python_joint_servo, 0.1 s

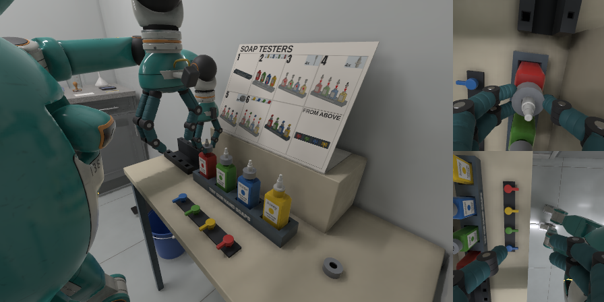R joints 122 67 -86 132 -63 79 70, 295 -121 275, -1 0 -100, -96 -29 1, 49, tips 0 -33 145, 12 32 147, -12 32 146. L joints 96 46 -82 100 -86 81 88, 449 79 142, 0 0 -100, 96 27 0, 26, tips 0 23 145, 12 -21 146, -12 -20 146. Torso joints 480. Base. Camera 205 -490 427, 43 78 -44, 87 -48 0
right.servo_j([2.125, 1.168, -1.503, 2.301, -1.098, 1.374, 1.215])
right.gripper.move(0.049)
right.move_thumb(0.000, -0.033, 0.145)
right.move_index(0.012, 0.032, 0.147)
right.move_middle(-0.012, 0.032, 0.146)
left.servo_j([1.676, 0.810, -1.423, 1.738, -1.499, 1.418, 1.542])
left.gripper.move(0.026)
left.move_thumb(0.000, 0.023, 0.145)
left.move_index(0.012, -0.021, 0.146)
left.move_middle(-0.012, -0.020, 0.146)
torso.move(0.480)
base.move(0.000, 0.000, 0.000)

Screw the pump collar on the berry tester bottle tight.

right.move_thumb(0.000, -0.033, 0.146)
left.servo_j([1.664, 0.804, -1.406, 1.734, -1.509, 1.432, 1.028])
left.gripper.move(0.011)
left.move_thumb(0.000, 0.000, 0.135)
left.move_index(0.012, -0.004, 0.140)
left.move_middle(-0.012, -0.001, 0.139)
